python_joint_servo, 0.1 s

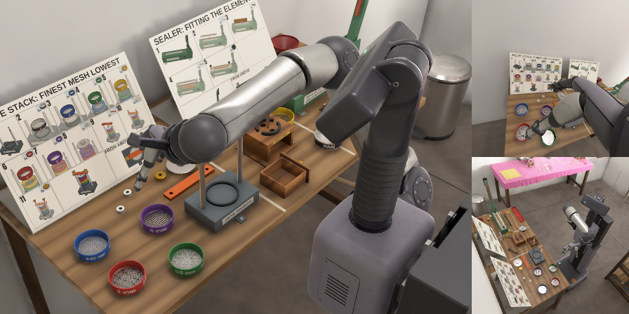R joints 147 -1 84 92 97 91 -36, 409 171 388, 42 37 -83, 72 -70 6, 81, tips 13 -11 103, 20 89 104, 5 90 105, -9 34 56. Torso joints 702. Base. Camera -202 637 1054, 49 -58 -65, -76 -65 1
arm.servo_j([2.569, -0.018, 1.462, 1.604, 1.687, 1.584, -0.634])
arm.gripper.move(0.081)
arm.move_thumb(0.013, -0.011, 0.103)
arm.move_index(0.020, 0.089, 0.104)
arm.move_middle(0.005, 0.090, 0.105)
arm.move_ring(-0.009, 0.034, 0.056)
torso.move(0.702)
base.move(0.000, 0.000, 0.000)

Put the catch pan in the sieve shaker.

arm.servo_j([2.533, 0.037, 1.209, 1.672, 1.649, 1.537, -0.351])
arm.move_thumb(0.013, -0.010, 0.103)
arm.move_index(0.019, 0.089, 0.104)
torso.move(0.701)
